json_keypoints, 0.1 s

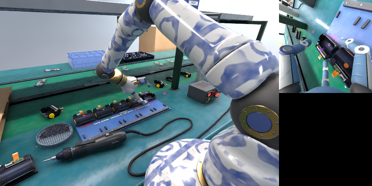R 566 -179 50, -9 -78 -62, 7 61 -79, 85, tips 0 -50 146, 44 26 147, -43 25 147. Base. Camera 41 283 399, 69 -57 -44, -63 -78 3
{"arm": {"points": [576.1, -85.3, 124.6, 562.2, -211.3, 91.6, 569.6, -146.9, 9.2], "thumb": [0.0, -50.5, 146.4], "index": [43.7, 25.7, 146.8], "middle": [-43.4, 25.1, 147.0]}, "base": [0.0, 0.0, 0.000]}

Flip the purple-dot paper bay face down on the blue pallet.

{"arm": {"points": [572.4, -91.4, 120.4, 558.5, -217.5, 87.4, 566.0, -152.8, 4.8], "thumb": [0.0, -50.7, 146.4], "index": [43.9, 25.9, 146.8], "middle": [-43.7, 25.2, 147.0]}, "base": [0.1, 0.0, 0.000]}
